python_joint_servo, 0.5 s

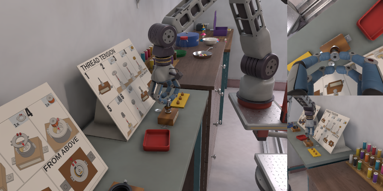R joints -35 22 98 0 59 -9, 758 313 74, 0 0 -100, 71 70 0, 17, tips 18 -17 131, 18 16 131, -18 9 128, -18 -9 128. Torso joints 276. Base. Camera 729 1150 484, 12 -90 -41, -99 -10 -7
arm.servo_j([-0.616, 0.390, 1.718, -0.001, 1.036, -0.163])
arm.gripper.move(0.017)
arm.move_thumb(0.018, -0.017, 0.131)
arm.move_index(0.018, 0.016, 0.131)
arm.move_middle(-0.018, 0.009, 0.128)
arm.move_ring(-0.018, -0.009, 0.128)
torso.move(0.276)
base.move(0.000, 0.000, 0.000)

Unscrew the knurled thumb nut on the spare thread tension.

arm.servo_j([-0.642, 0.419, 1.672, -0.003, 1.052, -1.318])
arm.gripper.move(0.002)
arm.move_thumb(0.018, -0.010, 0.128)
arm.move_index(0.018, 0.006, 0.126)
arm.move_middle(-0.018, 0.007, 0.126)
arm.move_ring(-0.018, -0.007, 0.127)
